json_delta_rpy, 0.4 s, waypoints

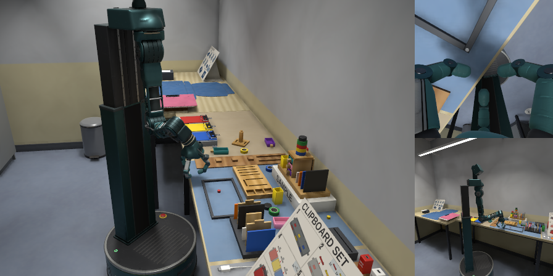R 372 -81 834, -1 0 -100, -70 -71 0, 46, tips 0 -31 137, 27 16 136, -27 16 136. Base. Camera 1159 -1097 1569, -52 75 -40, 82 58 1

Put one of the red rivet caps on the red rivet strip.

{"arm": {"position": {"x": -0.1, "y": 0.3, "z": -0.1}, "thumb": {"thumb_x": 0.0, "thumb_y": 0.1, "thumb_z": 0.0}, "index": {"index_x": -0.5, "index_y": 0.4, "index_z": -0.1}, "middle": {"middle_x": 0.2, "middle_y": -0.3, "middle_z": -0.1}}, "base": {"forward": 23.7, "left": 0.3, "turn_left": 0.6}}
